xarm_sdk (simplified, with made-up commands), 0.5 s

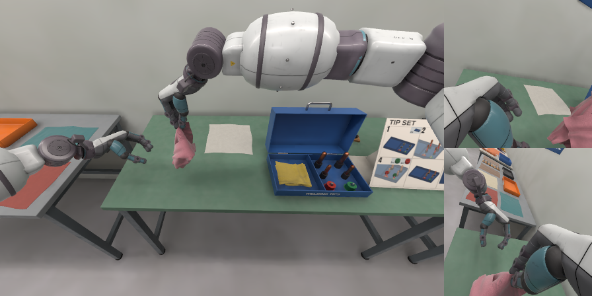R 665 142 313, 1 0 -100, 50 87 0, 0, tips 21 50 154, 31 66 155, 5 61 154. L 668 309 165, 0 -76 -65, -100 1 -1, 51, tips 21 -22 153, 30 -93 154, 5 -94 155. Base. Head 0 44. Camera 199 0 646, 72 0 -69, 0 -100 0
right.set_servo_cartesian([665.2, 142.4, 312.7, 179.9, 0.4, 150.2])
right.set_gripper_position(0)
right.move_thumb(21.5, 50.3, 154.0)
right.move_index(31.0, 65.6, 155.4)
right.move_middle(5.5, 60.9, 154.4)
left.set_servo_cartesian([668.1, 309.3, 165.3, -178.8, -49.7, -91.2])
left.set_gripper_position(363)
left.move_thumb(21.1, -22.2, 153.4)
left.move_index(30.3, -93.1, 154.3)
left.move_middle(5.4, -93.6, 154.7)
base.move(0.0, 0.0, 0.0)
head.move(0.0, 44.0)

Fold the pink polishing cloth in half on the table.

right.set_servo_cartesian([665.3, 142.8, 313.1, 180.1, -0.1, 151.5])
right.move_thumb(24.2, 76.1, 143.5)
right.move_index(29.0, 48.4, 147.7)
right.move_middle(6.7, 52.8, 150.1)
left.set_servo_cartesian([667.9, 309.4, 165.3, -178.8, -49.7, -91.3])
left.set_gripper_position(364)
left.move_thumb(21.1, -22.3, 153.4)
left.move_middle(5.4, -93.7, 154.7)
base.move(-0.1, 0.0, 0.0)
